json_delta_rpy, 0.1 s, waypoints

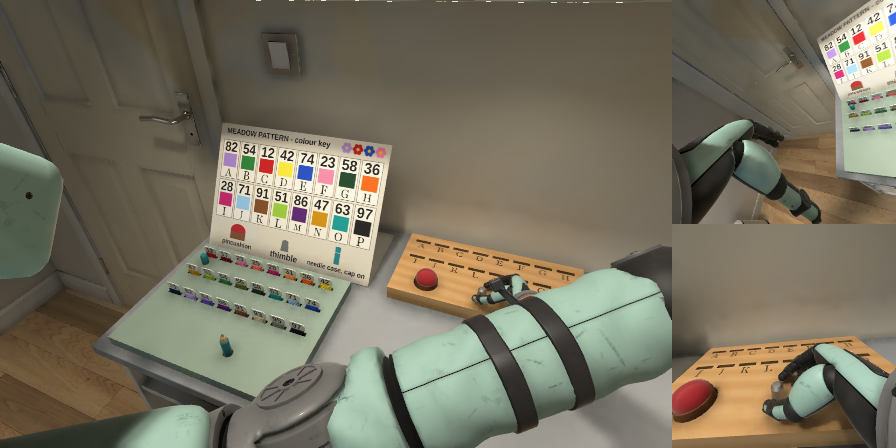R 438 -594 48, 64 43 -64, 56 -83 1, 18, tips 13 18 105, 13 60 106, 6 37 63. L 447 123 344, 0 1 -100, -98 -19 0, 81, tips 13 10 103, 18 -89 104, 3 -90 105. Base. Camera -72 -242 639, 80 -12 -59, -18 -98 -5

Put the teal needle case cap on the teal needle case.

{"right": {"position": {"x": 0.0, "y": -0.3, "z": 1.3}, "rotation": {"roll": 0.5, "pitch": 0.4, "yaw": 0.0}, "grip": 0.22, "thumb": {"thumb_x": 0.8, "thumb_y": -0.1, "thumb_z": 0.0}, "index": {"index_x": -0.1, "index_y": -0.2, "index_z": 0.0}, "middle": {"middle_x": 0.0, "middle_y": 0.1, "middle_z": 0.2}}, "left": {"position": {"x": -0.1, "y": 0.2, "z": 0.0}, "rotation": {"roll": -0.2, "pitch": 0.3, "yaw": -0.7}}}
